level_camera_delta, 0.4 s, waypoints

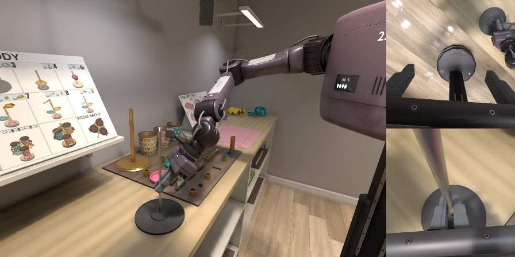R -86 338 507, -63 74 -22, -33 0 94, 8. L 24 -77 286, 0 100 0, -12 0 99, 110. Base. Camera 443, 1 29 96, 100 -4 0

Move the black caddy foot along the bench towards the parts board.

R501500500500500500530 L501500500500500500500 B500500500
